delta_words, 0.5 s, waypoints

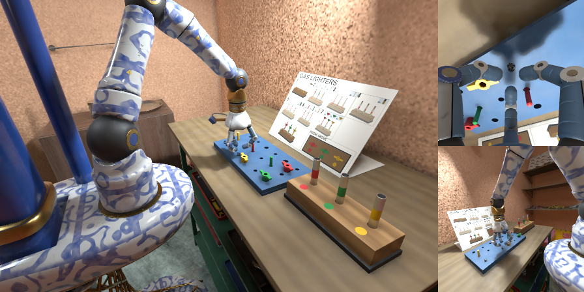R 47 402 764, 0 100 0, 59 0 81, 26, tips 0 -21 132, 18 10 133, -18 10 133. Base. Camera 456, -3 45 89, 100 6 0

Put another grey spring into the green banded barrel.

R right 1 down 29 away 1 close 12t500506500i494497499m506497499 B500500500
